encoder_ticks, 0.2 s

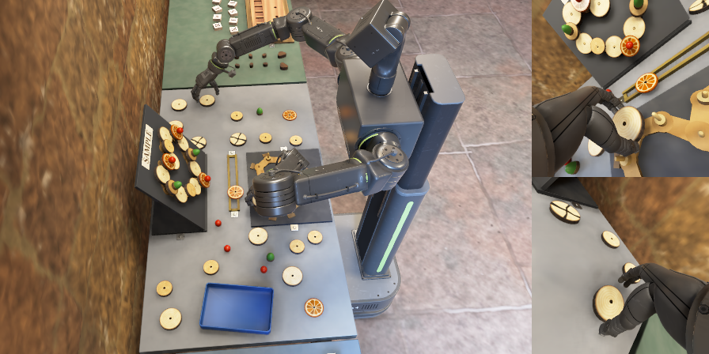R joints 67 70 -86 77 99 -36 -21, 558 -441 31, 0 0 -100, 94 34 0, 73, tips 13 -3 104, 20 82 105, 5 82 105, -8 34 56, -18 32 50. L joints 102 21 -132 136 39 -82 138, 382 81 51, 1 0 -100, -98 -17 -1, 55, tips 13 -3 104, 20 -70 105, 5 -70 105, -8 -35 47, -18 -35 43. Torso joints 697. Base. Camera 435 893 1259, -5 -60 -80, -100 8 1
2811,2843,1069,2919,3178,1643,1807,73,13,-3,104,20,82,105,5,82,105,-8,34,56,-18,32,50,3210,2292,543,3593,2495,1121,3617,55,13,-3,104,20,-70,105,5,-70,105,-8,-35,47,-18,-35,43,697,0,0,2048

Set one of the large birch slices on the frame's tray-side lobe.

2811,2843,1068,2921,3176,1644,1809,73,13,-4,104,20,82,106,5,82,105,-9,34,56,-18,32,51,3217,2258,525,3593,2503,1127,3652,40,14,-19,104,19,-62,105,5,-63,104,-8,-35,47,-18,-35,43,697,0,0,2048
